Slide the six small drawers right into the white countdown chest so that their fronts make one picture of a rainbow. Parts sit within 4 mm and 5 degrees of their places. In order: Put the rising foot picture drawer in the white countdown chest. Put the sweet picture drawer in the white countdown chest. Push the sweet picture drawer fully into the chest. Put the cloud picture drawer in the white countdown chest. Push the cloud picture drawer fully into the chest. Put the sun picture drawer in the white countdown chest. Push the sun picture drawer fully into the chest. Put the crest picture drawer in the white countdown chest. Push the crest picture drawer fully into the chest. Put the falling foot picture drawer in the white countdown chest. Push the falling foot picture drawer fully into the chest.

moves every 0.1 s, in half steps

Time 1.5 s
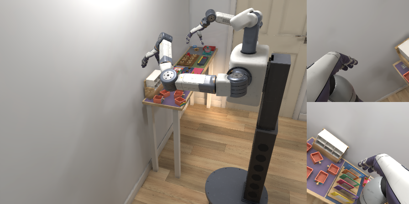C532 R568654698500600500408500540096t515488623i521606624m504606625r487607622l472604602e670629690 L488667630500600500592500460096t515512623i521394624m504394625r487393622l472396602e514653543

hold
B500500505
B499500519
B497500538
B496500553
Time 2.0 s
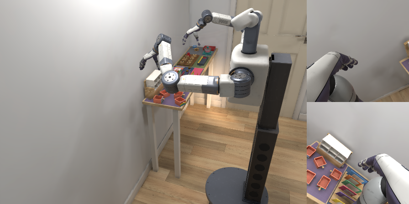C532 R558655693500600500405500533096t515488623i521606624m504606625r487607622l472604602e663629692 L484667619500600500595500467096t515512623i521394624m504394625r487393622l472396602e515653536

B495500561
B495500562
B496501556
B497501543
B498500526
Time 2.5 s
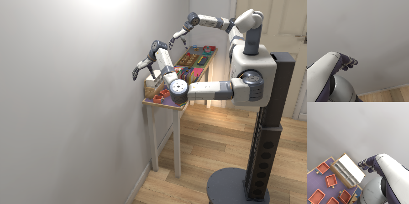C532 R534654674500600501401500513096t515488623i521606624m504606625r487607622l472604602e636629695 L476667586500600500599500487096t515512623i521394624m504394625r487393622l472396602e524653512

hold
hold
hold
hold
hold
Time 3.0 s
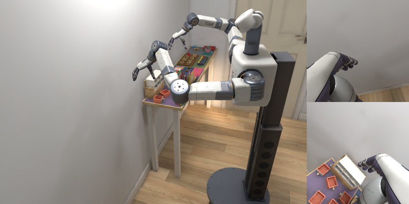C532 R534654674500600500401500513096t515488623i521606624m504606625r487607622l472604602e634629695 L476667586500600500599500487096t515512623i521394624m504394625r487393622l472396602e524653510

hold
R500494500 L500494500
R501484502e500484500 L501484502e500484500
R501472502e500472500 L501470502e500470500
R500458500e500458500 L500458500e500460500
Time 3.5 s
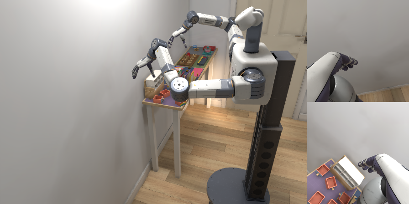C532 R533651674500600500401500513096t515488623i521606624m504606625r487607622l472604602e634626695 L476664586500600500599500487096t515512623i521394624m504394625r487393622l472396602e524650510

R499448498e499448498 L501448497e501452502
R499442498e501442497 L500444500e501448502
R500450500e502450499 L500450500e500452500
R500456500e500456500 L500456500e500454500
R500456500e500456500 L500456500e500456500
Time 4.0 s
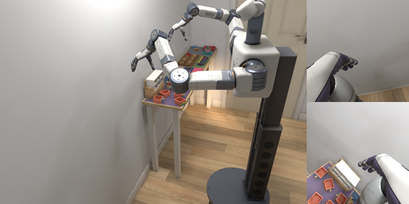C532 R533637674500600500401500513096t515488623i521606624m504606625r487607622l472604602e634613694 L476651586500600500599500487096t515512623i521394624m504394625r487393622l472396602e524638511

R500458500e500458500 L500458500e500458500
R500458500e500458500 L500458500e500458500
R500460500e500460500 L500460500e500458500
R500460500e500462500 L500460500e500460500
R500464500e500464500 L500464500e500462500
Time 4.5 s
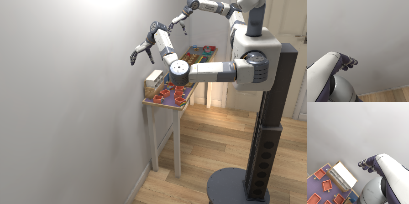C532 R533627674500600500401500513096t515488623i521606624m504606625r487607622l472604602e634603694 L476640586500600500599500487096t515512623i521394624m504394625r487393622l472396602e524627511

R500462500e500462500 L500462500e500462500
R500462500e500462500 L500462500e500462500
R500464500e500464500 L500464500e500464500
R500466500e500466500 L500466500e500464500
R500468500e500466500 L500466500e500466500
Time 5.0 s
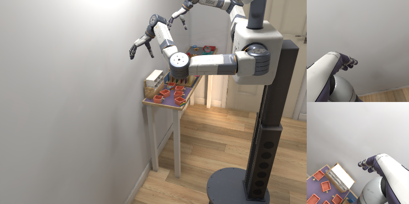C532 R533618674500600500401500513096t515488623i521606624m504606625r487607622l472604602e634594694 L476631586500600500599500487096t515512623i521394624m504394625r487393622l472396602e524618511

R500468500e499468503 L500468500e500468500
R500476500e499476503 L500476500e501472497
Re499486503
R500498500
hold
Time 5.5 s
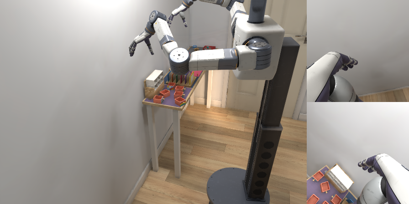C532 R534614674500600500401500513096t515488623i521606624m504606625r487607622l472604602e634589695 L476628586500600500599500487096t515512623i521394624m504394625r487393622l472396602e524612510

hold
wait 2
Rm500499500 L500498500
Ri498500500m500485500r500492501l500499501
Ri496500500m500453485r500462496l502480507
Ri495500500m501445465r502437471l505448498
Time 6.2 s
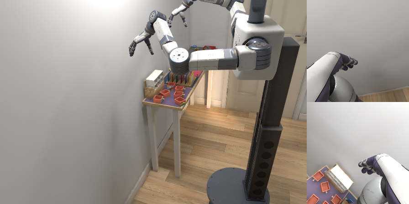C532 R533614674500600500401500513092t515488623i519606624m504585623r487592623l472599605e634589695 L476627586500600500599500487096t515512623i521394624m504394625r487393622l472396602e524612510

Rm502459453r502448450l507438471
Ri498500500m502483465r502475452l505460452
Rr501496474l502487464
Rl500500483
hold
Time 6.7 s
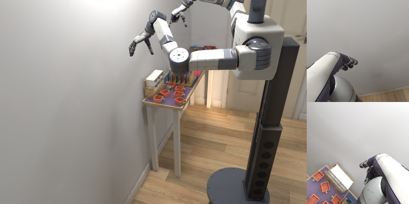C532 R533614674500600500401500513072t515488623i515605624m506543575r490540568l478538563e634589695 L476627586500600500599500487096t515512623i521394624m504394625r487393622l472396602e524612510

R501512502499504498500t500511501i500489501r500500498l500501497
R501536506498508497500
R504566511495516491500t500512501
R505592518493526488500t500505500i500495500e499530505
R506606522491534484500t500504501i500494501m500500499e500502500
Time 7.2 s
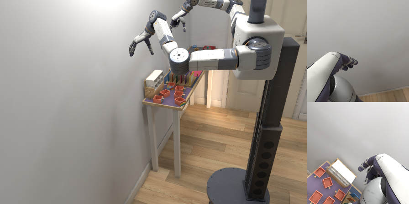C532 R534626676505600497403505523053t515501624i516594625m506543575r490540566l478539560e633595696 L476627586500600500599500487096t515512623i521394624m504394625r487393622l472396602e524612510

R508608523490538483500t500508501i500490501m500500497r500500498l501500498
R507606521488540484500t500501500i499500500m500500499r500500501l501500500
R507606521485544486500m500500501r500500501
R507604521484546488500l500500501
R510606522485548490500i500501500
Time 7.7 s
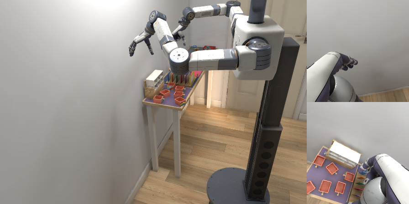C532 R536652681514597482419522554049t515503625i515591625m506543574r490540566l479539560e631599697 L476627586500600500599500487096t515512623i521394624m504394625r487393622l472396602e524612510

R510602522487548494500
R512602521489550497500
R511600519492552502500
R513600518494552506500
R513602518498554508500
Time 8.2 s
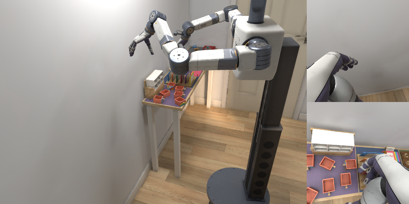C532 R538675685506595469445529578049t515503625i515591625m506543574r490540566l479539560e630606697 L476627586500600500599500487096t515512623i521394624m504394625r487393622l472396602e524612510

R513602518503554510500
R513602515509552511500
R513602515513552511500
R512602514515552510500
R511602512517552509500
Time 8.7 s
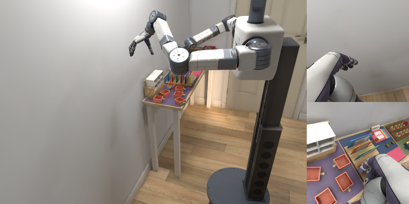C532 R541703690483596478486520597049t515503625i515591625m506543575r490540566l479539560e629625695 L476627586500600500599500487096t515512623i521394624m504394625r487393622l472396602e524612510

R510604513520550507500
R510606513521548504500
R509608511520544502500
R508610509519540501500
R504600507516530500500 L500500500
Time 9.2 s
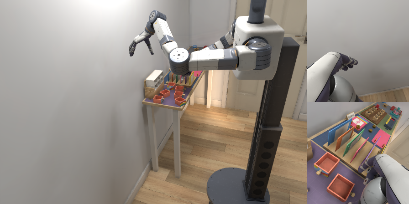C532 R543730694475597501525505597049t515503625i515591625m506543575r490540566l479539560e626654684 L476627586500600500599500487096t515512623i521394624m504394625r487393622l472396602e524612510

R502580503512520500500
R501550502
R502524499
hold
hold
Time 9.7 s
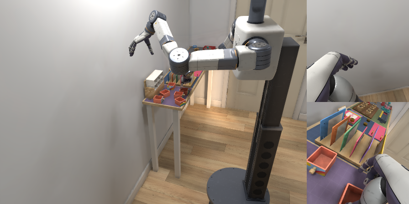C532 R543741694475597509533500594049t515503625i515591625m506543575r490540566l479539560e622663677 L476627586500600500599500487096t515512623i521394624m504394625r487393622l472396602e524612510

hold
R518498483e508492507
R536496466
R546498455
R540502461
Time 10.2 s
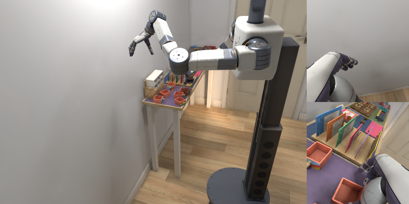C532 R549741689475597509533500594049t515503625i515591625m506543575r490540566l479539560e626661678 L476627586500600500599500487096t515512623i521394624m504394625r487393622l472396602e524612510

R525504474
hold
hold
hold
R500500500
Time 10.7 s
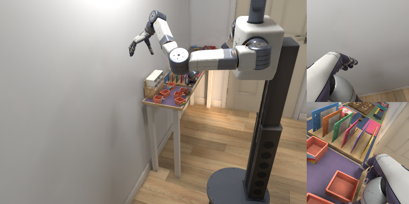C532 R552741686475597508533500594049t515503625i515591625m506543575r490540566l479539560e628662678 L476627586500600500599500487096t515512623i521394624m504394625r487393622l472396602e524612510

R502510499t499504500i500496500
R502532499
R502544499501500497500t500504500i500496500
R502538499t500503500i500496500
R500524500500500500500t500503500i500496500
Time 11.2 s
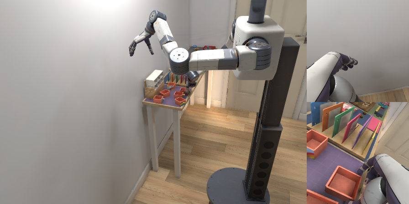C532 R552748686476597509533500594043t515507625i515586625m506543575r490540566l479539560e627665675 L476627586500600500599500487096t515512623i521394624m504394625r487393622l472396602e524612510

Rt500503500i500495500
Rt500503500i500495500
Rt500503500i500495500
Rt500503500i500495500
Rt500499500i500499500
Rt501506499i501494499m500500499r500500499l500500499
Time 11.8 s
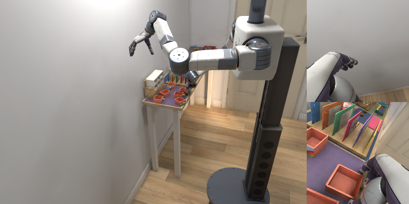C532 R552749686476597509533500594036t515510625i515579626m506543575r490540566l479539560e627666675 L476627586500600500599500487096t515512623i521394624m504394625r487393622l472396602e524612510

Rt501513499i501488498m500500497r500500497l501500497
Rt501518498i502483497
Rm500500497r500500497l501501497
R500486500t501519498i502482497m500500497r500500497l501500497
R497462499m500500497r500500497l500500498
